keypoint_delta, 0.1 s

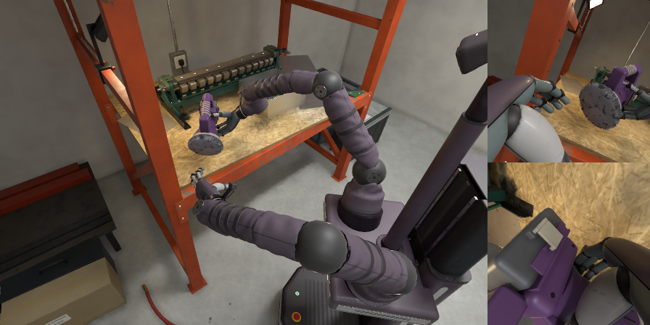R -170 736 1063, -98 2 -20, -5 95 32, 83, tips 12 -6 141, 20 90 140, 4 94 140, -13 96 136, -28 90 121. L -104 747 712, 24 45 86, 91 20 -37, 114, tips 15 24 137, 21 -109 141, 4 -109 140, -13 -110 136, -28 -111 118. Camera 922, -1 68 73, 100 1 0

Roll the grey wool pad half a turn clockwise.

R510493486490519536505498499t501532501i501477497m500486498r501493500l501496501 L475520571511513472522517499
